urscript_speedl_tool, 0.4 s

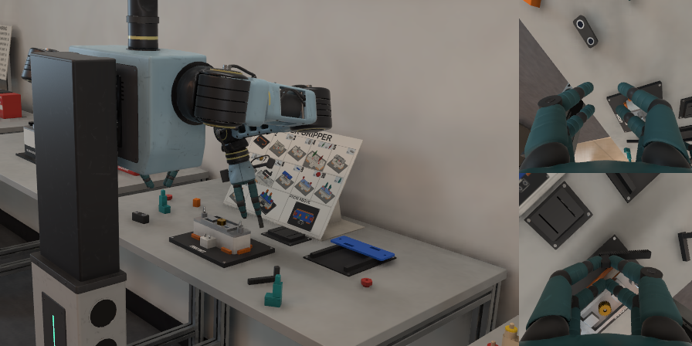R -4 505 1578, 26 96 -11, 1 -12 -99, 6, tips 18 -11 130, 19 11 130, -19 5 128, -19 -5 128. L -261 469 1703, 7 98 -17, 94 -1 34, 32, tips 19 24 131, 19 -24 131, -19 -24 131, -19 24 131. Base. Camera 1422, 1 25 97, 100 -4 0

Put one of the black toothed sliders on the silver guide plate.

speedl(in_tool([-0.211, -0.010, -0.089, 0.30, 0.38, -1.13]), a=5) # right
rq_move(255) # right
set_thumb([0.000, -0.003, 0.001]) # right
set_index([0.000, 0.003, 0.000]) # right
set_middle([0.000, 0.003, 0.003]) # right
set_ring([0.000, -0.003, 0.003]) # right
speedl(in_tool([0.000, 0.001, 0.000, 0.00, 0.00, 0.00]), a=5) # left
rq_move(182) # left
set_thumb([0.000, 0.000, 0.000]) # left
set_index([0.000, 0.000, 0.000]) # left
set_middle([0.000, 0.000, 0.000]) # left
set_ring([0.000, 0.000, 0.000]) # left
set_base([0.000, 0.000, 0.000])
